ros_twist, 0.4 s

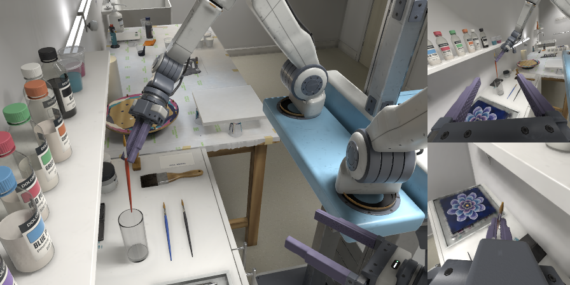R 779 -26 1188, 49 64 -59, 79 -61 0, 7. L 494 327 1263, 58 -81 -7, -81 -57 -12, 80. Camera 716 662 1703, -17 -79 -58, -98 21 0

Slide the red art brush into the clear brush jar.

right_twist: {linear: {x: 0.028, y: 0.031, z: -0.134}, angular: {x: -0.26, y: 0.17, z: 0.00}}
right_gripper: {position: 0.000}
left_twist: {linear: {x: 0.000, y: 0.000, z: 0.000}, angular: {x: 0.00, y: 0.00, z: 0.00}}
left_gripper: {position: 0.080}
